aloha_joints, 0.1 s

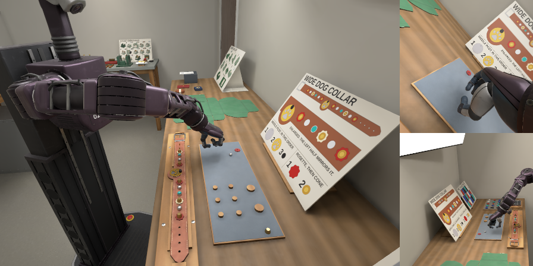R joints 99 13 -116 103 54 -50 78, 489 89 922, -1 -1 -100, 86 52 -1, 6, tips 14 26 90, 15 53 91, 6 36 62, -8 34 56, -18 33 50. Torso joints 663. Camera 642 -545 1339, -26 84 -48, 96 28 -4
[1.727, 0.225, -2.021, 1.802, 0.936, -0.880, 1.370, 0.08, 0.014, 0.026, 0.090, 0.015, 0.053, 0.091, 0.006, 0.036, 0.062, -0.008, 0.034, 0.056, -0.018, 0.033, 0.050, 0.663]

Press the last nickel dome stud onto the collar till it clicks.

[1.700, 0.165, -2.034, 1.583, 1.036, -0.779, 1.216, 0.08, 0.014, 0.026, 0.090, 0.015, 0.052, 0.091, 0.006, 0.037, 0.061, -0.008, 0.034, 0.055, -0.017, 0.033, 0.049, 0.663]
